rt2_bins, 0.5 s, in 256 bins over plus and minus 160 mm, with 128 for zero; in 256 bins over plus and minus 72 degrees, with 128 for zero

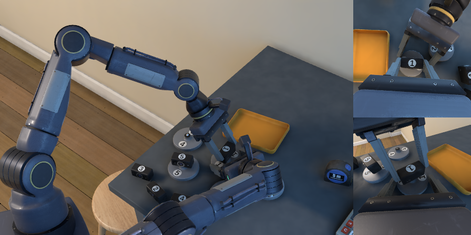R 584 246 888, -26 81 -52, 95 30 0, 89. L 580 258 928, 34 -36 -87, -72 -69 0, 59. Camera 357 -824 2162, 7 71 -70, 97 -20 -11

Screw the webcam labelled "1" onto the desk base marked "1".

0 128 128 128 128 128 128 87 129 128 128 128 128 44 146
